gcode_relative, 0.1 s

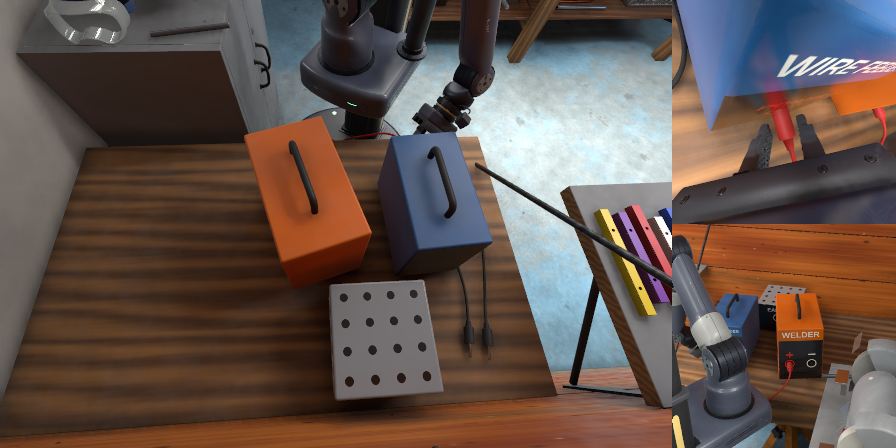R 244 299 81, 69 -22 -69, 44 -63 64, 33. Base. Camera 773 354 732, -36 -18 -91, -50 87 3

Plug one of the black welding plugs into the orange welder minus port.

G91 G1 X-10.9 Y0.6 Z14.4 A1.1 B1.1 C-0.8 S33.4
